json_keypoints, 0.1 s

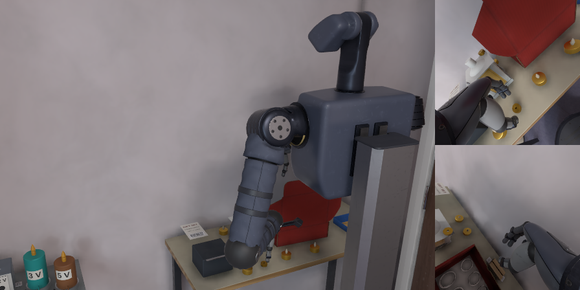R 555 -84 1040, 0 0 -100, 91 42 0, 29, tips 15 25 125, 24 69 126, 6 69 125, -10 40 66, -21 39 60. L 313 93 834, 0 0 -100, -98 17 0, 49, tips 16 -14 124, 23 -79 125, 6 -79 125, -10 -40 66, -21 -39 60. Camera -878 738 1721, 88 -34 -33, -36 -93 0
{"right": {"points": [554.9, -84.7, 1160.3, 532.3, -94.9, 1040.3, 577.2, -74.1, 1040.3], "thumb": [15.0, 24.5, 124.9], "index": [24.2, 68.9, 125.7], "middle": [6.1, 69.1, 125.4], "ring": [-9.8, 40.0, 66.0], "little": [-21.5, 38.9, 59.6]}, "left": {"points": [313.1, 92.9, 954.2, 278.8, 98.8, 834.2, 347.2, 86.7, 834.2], "thumb": [15.5, -14.4, 124.0], "index": [23.2, -78.6, 125.2], "middle": [6.4, -79.1, 124.9], "ring": [-9.9, -39.9, 65.7], "little": [-21.5, -39.1, 59.6]}}

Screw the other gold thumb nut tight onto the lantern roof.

{"right": {"points": [554.9, -84.6, 1160.3, 532.4, -94.8, 1040.3, 577.1, -74.1, 1040.3], "thumb": [15.1, 24.5, 124.9], "middle": [6.0, 69.2, 125.3], "ring": [-9.9, 40.2, 65.7], "little": [-21.3, 38.9, 59.7]}, "left": {"points": [313.9, 94.6, 944.6, 283.9, 99.7, 824.6, 343.6, 89.1, 824.6], "thumb": [14.5, -19.4, 124.0], "index": [24.2, -73.6, 125.2], "middle": [6.4, -75.1, 124.9], "ring": [-9.9, -39.8, 65.7], "little": [-21.3, -39.2, 58.9]}}
